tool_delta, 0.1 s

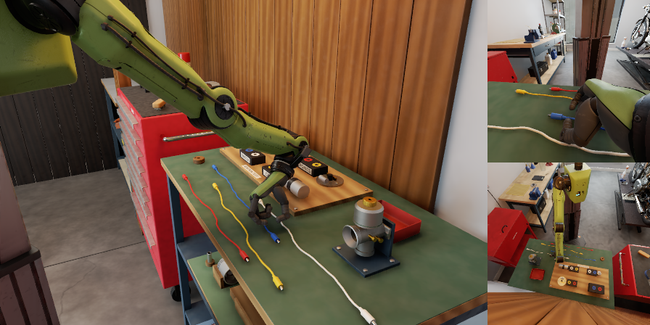R 55 496 794, 16 82 -56, -96 -1 -29, 11, tips 17 28 106, 18 65 107, 6 44 74, -10 40 66. Base. Camera 518, -1 38 93, 100 3 0

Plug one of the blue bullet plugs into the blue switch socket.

R508505515499499496501t500500500i500500500m500500500r500500500 B500500500
